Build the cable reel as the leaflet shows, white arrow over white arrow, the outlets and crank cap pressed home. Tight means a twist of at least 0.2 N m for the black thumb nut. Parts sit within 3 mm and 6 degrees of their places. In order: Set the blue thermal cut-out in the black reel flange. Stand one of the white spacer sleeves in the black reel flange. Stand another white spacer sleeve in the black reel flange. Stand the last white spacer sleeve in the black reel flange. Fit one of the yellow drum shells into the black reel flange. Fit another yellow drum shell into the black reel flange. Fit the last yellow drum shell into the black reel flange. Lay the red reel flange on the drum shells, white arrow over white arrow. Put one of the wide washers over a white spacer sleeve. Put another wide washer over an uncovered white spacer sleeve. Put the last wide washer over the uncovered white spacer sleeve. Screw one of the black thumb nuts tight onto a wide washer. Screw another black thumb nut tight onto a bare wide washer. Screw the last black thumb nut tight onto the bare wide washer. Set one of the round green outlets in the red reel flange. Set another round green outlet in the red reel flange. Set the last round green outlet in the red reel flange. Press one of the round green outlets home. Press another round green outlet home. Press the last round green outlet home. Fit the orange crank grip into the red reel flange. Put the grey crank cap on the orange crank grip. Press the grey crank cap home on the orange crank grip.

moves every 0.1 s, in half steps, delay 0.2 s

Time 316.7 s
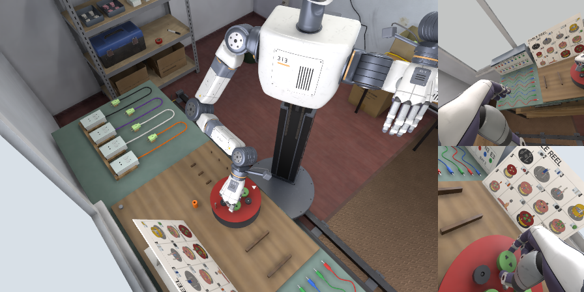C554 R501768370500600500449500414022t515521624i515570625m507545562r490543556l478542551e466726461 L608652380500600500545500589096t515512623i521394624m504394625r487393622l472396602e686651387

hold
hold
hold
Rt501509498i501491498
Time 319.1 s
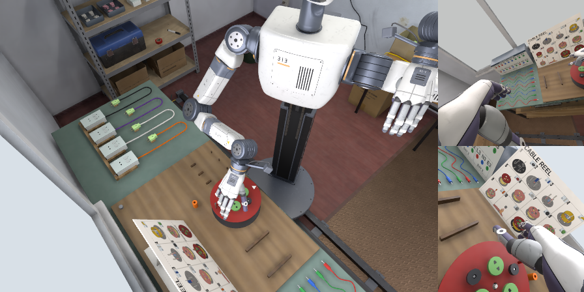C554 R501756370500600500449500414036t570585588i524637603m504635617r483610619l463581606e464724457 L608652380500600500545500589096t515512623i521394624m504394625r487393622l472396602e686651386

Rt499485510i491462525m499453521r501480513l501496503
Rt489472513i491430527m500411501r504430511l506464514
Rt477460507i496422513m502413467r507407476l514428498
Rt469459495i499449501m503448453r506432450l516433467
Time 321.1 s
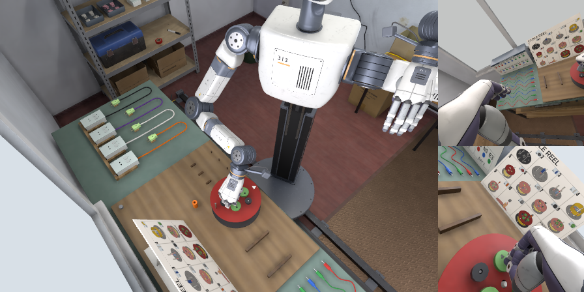C554 R500767371500600498449498414000t521544580i518544623m506543575r490540566l477539559e465726462 L608651381500600500545500589096t515512623i521394624m504394625r487393622l472396602e686651387

Ri499505502
hold
R505536508i499507502
Ri498508503
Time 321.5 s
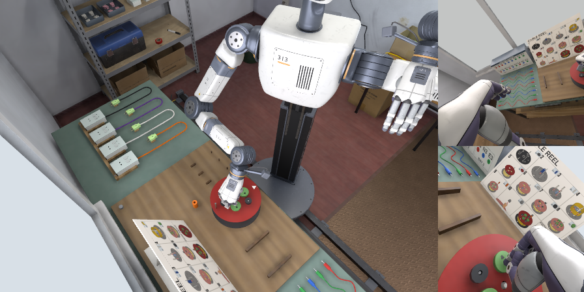C554 R499768370500600497449498414000t521543581i518542623m506543575r490540566l477539559e465726462 L608652381500600500545500589096t515512623i521394624m504394625r487393622l472396602e686651387

R505532508
R502514504i498509503
R500494504i498509503
R489480514i498510503
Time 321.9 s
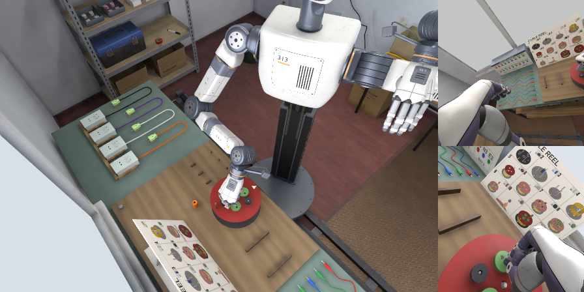C554 R500767371500600498449498414000t521543581i518544623m506543575r490540566l477539559e465726462 L608652381500600500545500589096t515512623i521394624m504394625r487393622l472396602e686651387

R478470531
R468478561i500498499
R465494577i501495498
R471510560i501495499
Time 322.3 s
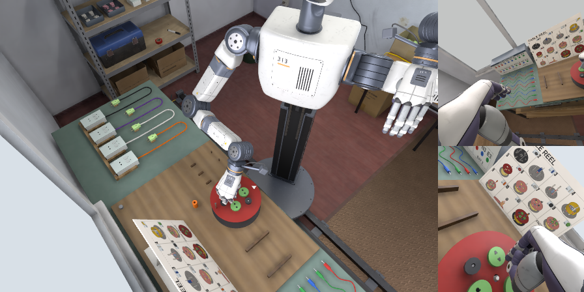C554 R497763375500600500449500414000t521544581i516554626m506543575r490540566l477539559e463725464 L608652379500600500545500589096t515512623i521394624m504394625r487393622l472396602e686651386

R483522534e482488536
R492524512
R498524503
R500520500
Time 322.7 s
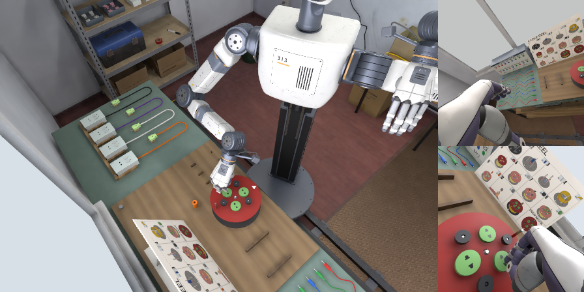C554 R492766386500600500449500414000t521544581i517548625m506543575r490540566l477539559e457722476 L608651380500600500545500589096t515512623i521394624m504394625r487393622l472396602e686651387

R502524504
R502532504
R502538504i499503501
R504538505
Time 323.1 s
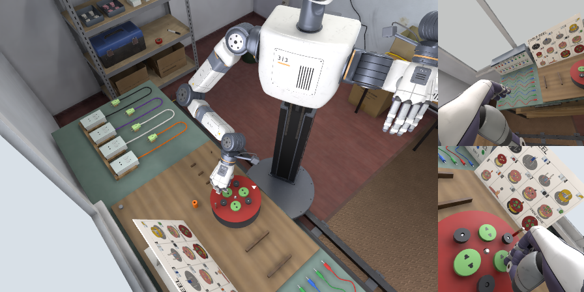C554 R491767386500600498449498414000t521544581i518545624m506543575r490540566l477539559e456722477 L608651380500600500545500589096t515512623i521394624m504394625r487393622l472396602e686651387

Ri499506502
Ri498508503
Ri498509503
Ri498510503
Ri498509503
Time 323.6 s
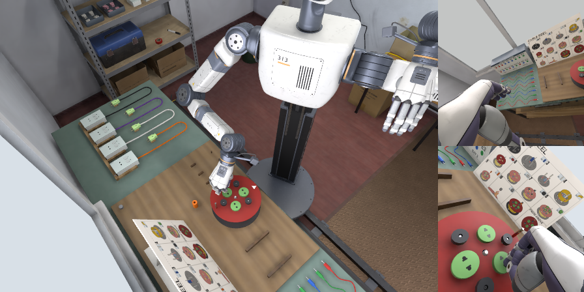C554 R490768385500600497449498414000t521544581i518542622m506543575r490540566l477539559e457722477 L608652381500600500545500589096t515512623i521394624m504394625r487393622l472396602e686651387

R506532506i498511503
R503514502i498512503
R504494500
R517480496i498509503
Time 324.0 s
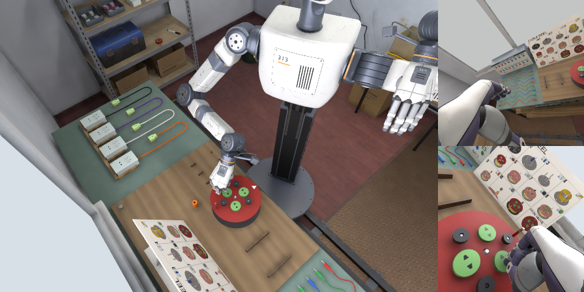C554 R491768386500600498449498414000t521543580i518544623m506543575r490540566l477539559e457722478 L608652381500600500545500589096t515512623i521394624m504394625r487393622l472396602e686651387

R537470495i499507502
R568478501i500499500e532520466
R585494505i501495499
R569510504
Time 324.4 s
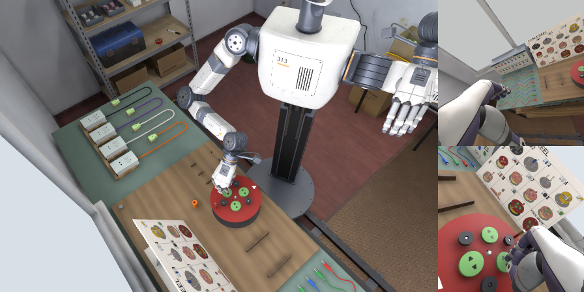C554 R495764385500600500449500414000t521544581i516554626m506543575r490540566l477539559e458723475 L608652380500600500545500589096t515512623i521394624m504394625r487393622l472396602e686651386

R539522501i500497499
R516526501
R504522500
R499520502i500501500
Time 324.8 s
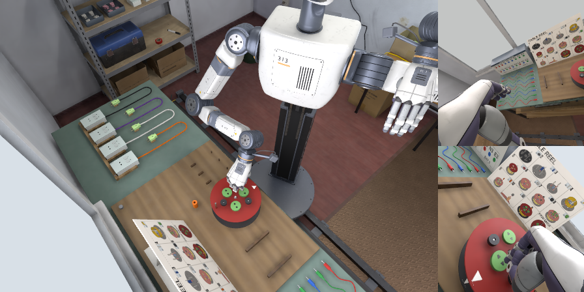C554 R508765386500600500449500414000t521544581i517547624m506543575r490540566l477539559e466728470 L608652380500600500545500589096t515512623i521394624m504394625r487393622l472396602e686651386

R499524502
R501532503i500502501
R500536504
R501536506i499503501
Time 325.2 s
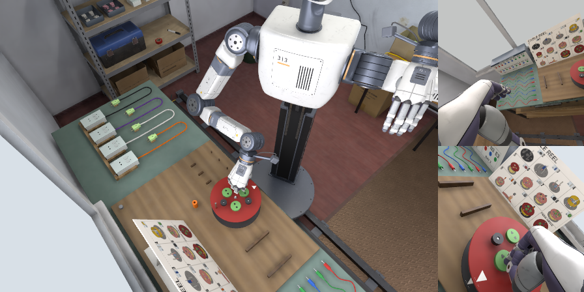C554 R509767386500600499449499414000t521544580i518544623m506543575r490540566l477539559e467729471 L608651380500600500545500589096t515512623i521394624m504394625r487393622l472396602e686651387

Ri499504502
Ri499505502
Ri499507502
Ri498510504
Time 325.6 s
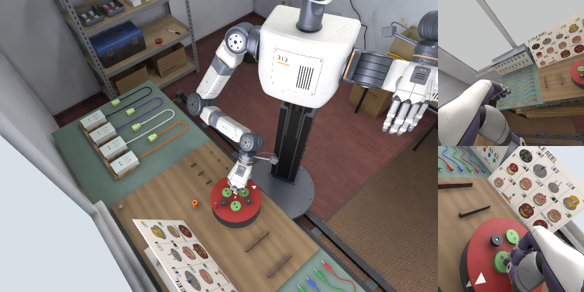C554 R508768385500600497449498414000t521543580i518542622m506543575r490540566l477539559e467729471 L608652381500600500545500589096t515512623i521394624m504394625r487393622l472396602e686651387

Ri498509503
R505532508i498509503
R502512504504500500500i498510503
R500488500503500499500i498511504e494496494
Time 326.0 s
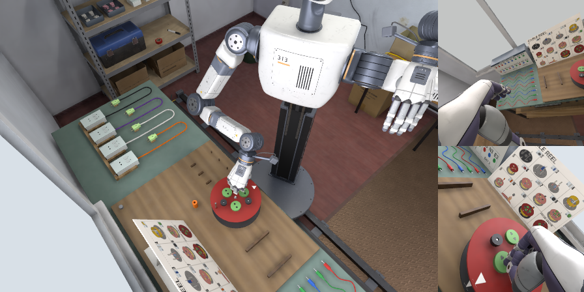C554 R508768385500600497449498414000t521544581i518543623m506543575r490540566l477539559e467729471 L608652381500600500545500589096t515512623i521394624m504394625r487393622l472396602e686651387

R498468496e493492486
R498456496503500502500i499503501
R500470500i501497499
Ri501495499
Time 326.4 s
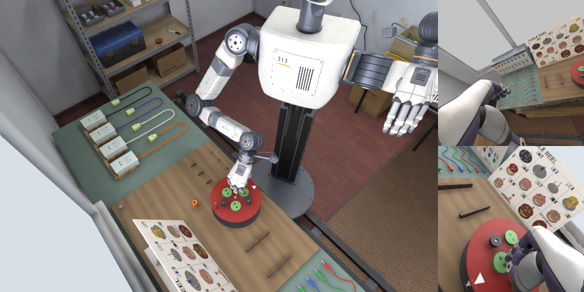C554 R508765385500600499449499414000t521544581i516553626m506543575r490540566l477539559e466728470 L608652380500600500545500589096t515512623i521394624m504394625r487393622l472396602e686651386

hold
hold
Ri500499500
hold
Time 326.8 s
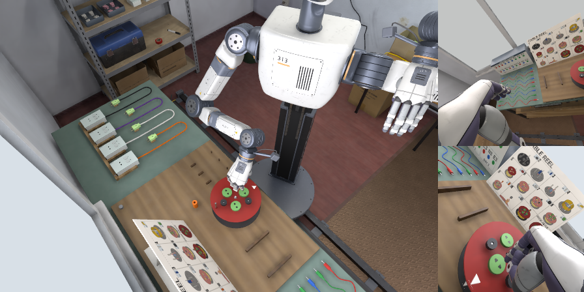C554 R508761385500600500449500414000t521544581i517549625m506543575r490540566l477539559e466728468 L608651380500600500545500589096t515512623i521394624m504394625r487393622l472396602e686651386

Rt500500502i500502501
Rt499498517i499517504m500501511
Rt497481537i501534504m499513533l501500500
Rt495458540i503543501m499544547
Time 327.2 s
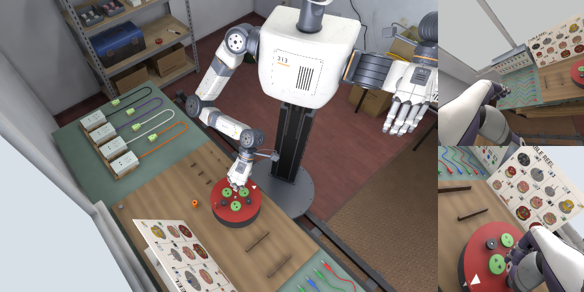C554 R508761385500600500449500414000t521544582i517550625m506543575r490540566l477539559e466728468 L608652380500600500545500589096t515512623i521394624m504394625r487393622l472396602e686651386

Rt496449523i506535497m501557536
Ri506524495m501540514l501500500
Rt499482498m501524501
hold
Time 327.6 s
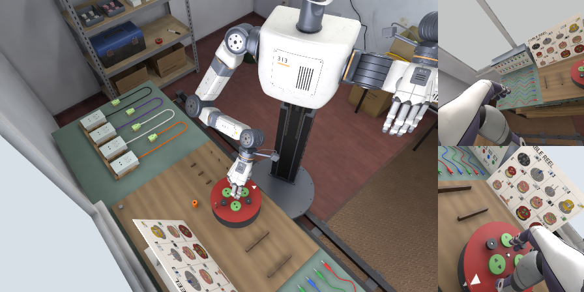C554 R508761385500600500449500414080t516499625i521595627m506592626r490540566l478539559e466728468 L608652380500600500545500589096t515512623i521394624m504394625r487393622l472396602e686651386

R500500500
hold
Rt500499500
hold
hold
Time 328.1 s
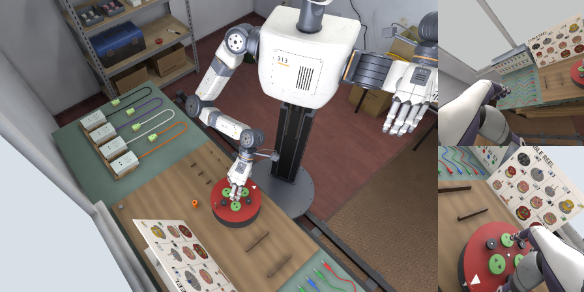C554 R508761385500600500449500414096t515488623i524602625m506607625r490540566l479539559e466728468 L608652380500600500545500589096t515512623i521394624m504394625r487393622l472396602e686651386

R496500502t500502501i500501500m500499500
R481502514500494500500t500512502i500490500m500488500
R464504527500488500500
R452506534500484500500t500513500i500490499m500489499
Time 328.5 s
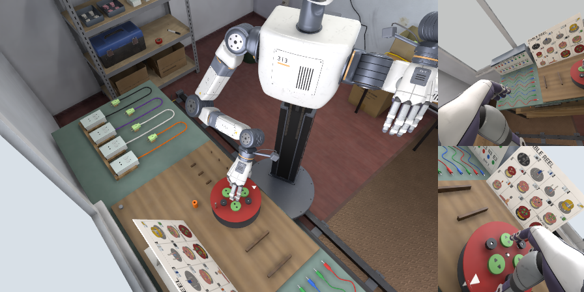C554 R508761385500600500449500414096t515489623i524602626m506605625r490540566l479539559e466728468 L608652380500600500545500589096t515512623i521394624m504394625r487393622l472396602e686651387

R448506533501482498500t500510500i500490500m500488500
R446506529501482498500t500510500i500488500m500488500e442450553
R443506525500482500500t500512500i500488500m500488500e444446550
R442506517498482499500t500510500i500489500m500488500
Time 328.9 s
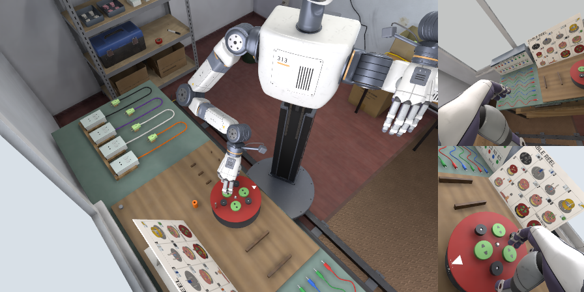C554 R498762392500600501460501408067t515505625i524586626m506588625r490540566l479539559e456722478 L608652380500600500545500589096t515512623i521394624m504394625r487393622l472396602e686651387

R440506509498482499500t500509500i500495500m500489500
R438506501500482500500t500508500i500495500m500495500
R439506492500482500500t500503500m500497500
R441506481500484500500t500503500
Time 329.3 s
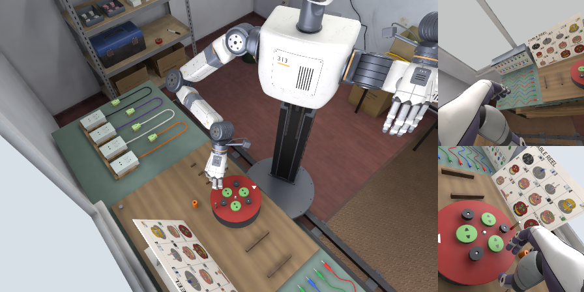C554 R485763395500600500473500404041t515518625i523574626m506573625r490540566l479539559e446710488 L608652380500600500545500589096t515512623i521394624m504394625r487393622l472396602e686651387

R444506476500486500500t500504499i500497499m500497499
R448506469500486500500t500501500i500499500m501500500
R451504466500488500500t500501500
R450504463500488500500t500499500i500501500
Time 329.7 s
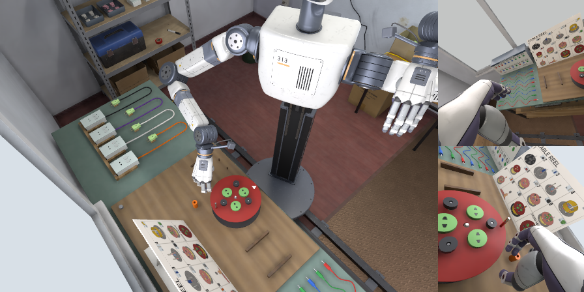C554 R473764391500600500484500401033t515523624i523570625m506571625r490540566l479539559e440703489 L608652380500600500545500589096t515512623i521394624m504394625r487393622l472396602e686651387

R452506464500488500500
R455514466500488500500m499500500
R460524470500490500500
R472532480500494500500
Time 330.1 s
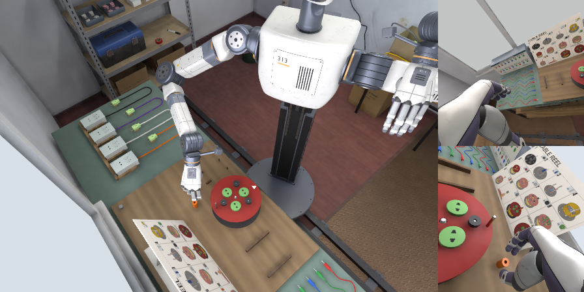C554 R462766384500600501493501400034t515522624i524571625m507572625r490540566l479539559e438700485 L608652380500600500545500589096t515512623i521394624m504394625r487393622l472396602e686651386

R483536489499496502500
R493538496e504508490
R498536499
R498522499
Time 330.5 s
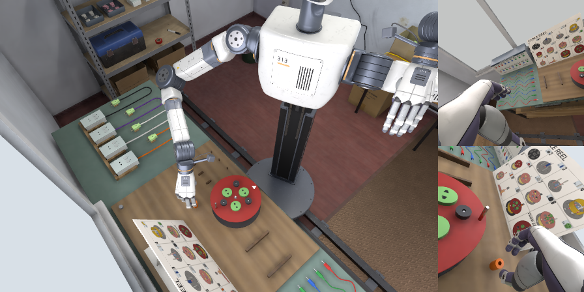C554 R457773380500600501498500400035t515522624i524571625m506572625r490540566l479539559e439701481 L608652380500600500545500589096t515512623i521394624m504394625r487393622l472396602e686651386

R500508500
hold
hold
hold
R500510500
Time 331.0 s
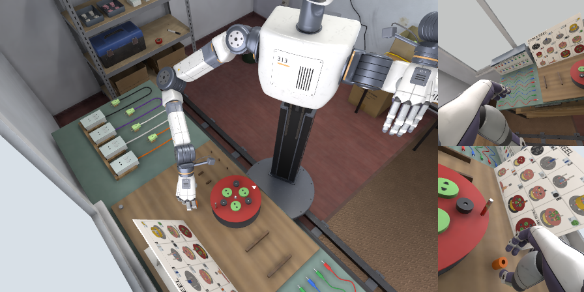C554 R457776380499600500498500400035t515522624i524571625m506572625r490540566l479539559e439702480 L608652380500600500545500589096t515512623i521394624m504394625r487393622l472396602e686651386

R500520500t500505500i500496500m500495500
R502526501
R503522499t500505500i500496500m500495500
R500516500t500504500i500496500m500495500
Rt500504500i500496500m500495500
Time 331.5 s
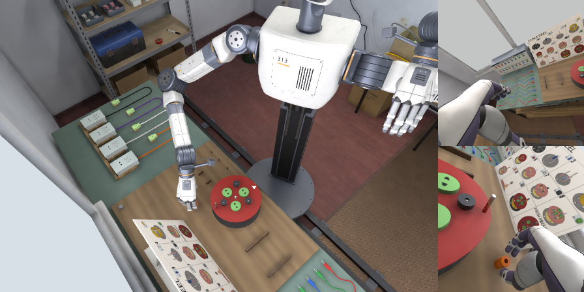C554 R457780380499600500498500400028t515525624i524568625m506568625r490540566l479539559e440703480 L608652380500600500545500589096t515512623i521394624m504394625r487393622l472396602e686651386

R500502500t500504500i500496500m500495500
Rt500504500i500496500m500495500
Rt500504500i500496500m500495500
Rt500499500i500501500m500495500
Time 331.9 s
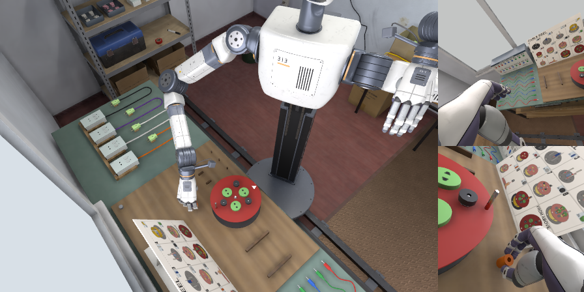C554 R457782380499600500498500400018t515530624i524563625m506562625r490540566l479539559e441704479 L608652380500600500545500589096t515512623i521394624m504394625r487393622l472396602e686651386

Rt500507498i500498499m500498499r500500499
Rt501514496i499495498m500496497r500500497l500500498
Rl501500497
R500496500r500500497
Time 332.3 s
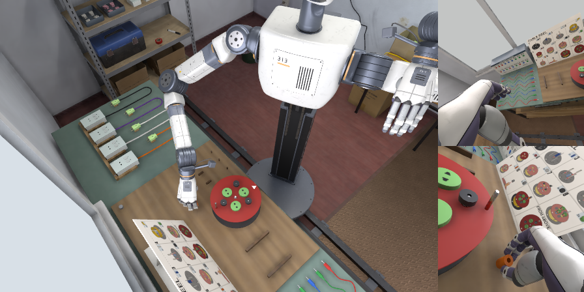C554 R457782380499600500498500400015t515530625i524562625m506558626r490540566l479539559e441704479 L608652380500600500545500589096t515512623i521394624m504394625r487393622l472396602e686651386

R500474500i499493498m500494497r500500497l501501497
R500448500t501512496r500500497
R500422500m500494498r500500497l500500498
R504406498t501513496r500501497l500500498
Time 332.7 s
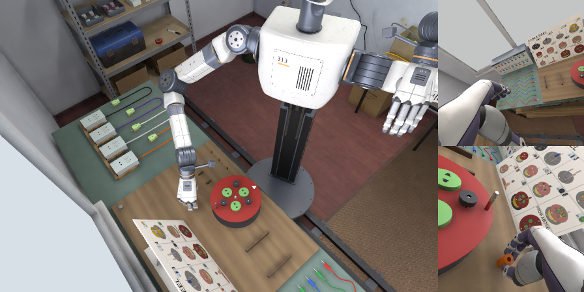C554 R457780380499600500498500400013t515532624i524562625m506559625r490540562l479540556e440704480 L608652380500600500545500589096t515512623i521394624m504394625r487393622l472396602e686651386

R512400493501498498500l500500498
R526408488501494498500t501514496i499492498r500501498l500501498
R550426477500488500500t501515495m499493497r500501498l500501498
R570446469500484500500
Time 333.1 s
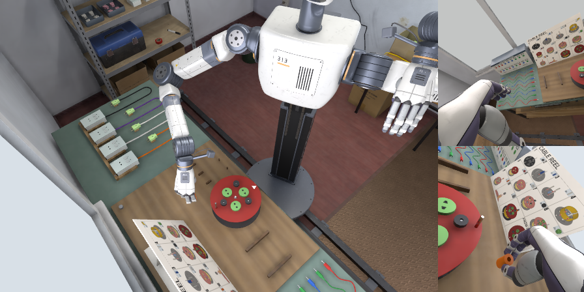C554 R458761379500600500498500400013t515532624i524562625m506559625r490541559l479540553e436697481 L608652380500600500545500589096t515512623i521394624m504394625r487393622l472396602e686651386

R584466461501482498500t502516495r500501499l500501499e509512442
R584482461501482498500i498491497r499501499e515516439
R564504470500488500500m500492496r499501499e517520454
R540520483500492500500
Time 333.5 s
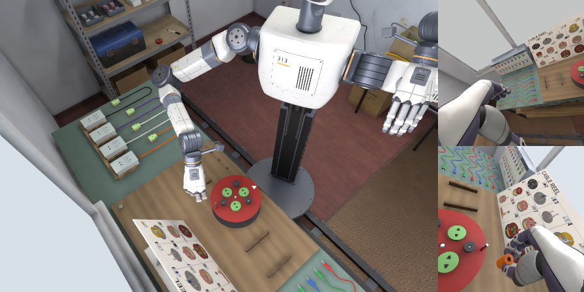C554 R472749373500600500509500400013t515533624i524562625m506559625r490542557l478541551e436696473 L608652380500600500545500589096t515512623i521394624m504394625r487393622l472396602e686651386

R516518494
hold
hold
hold
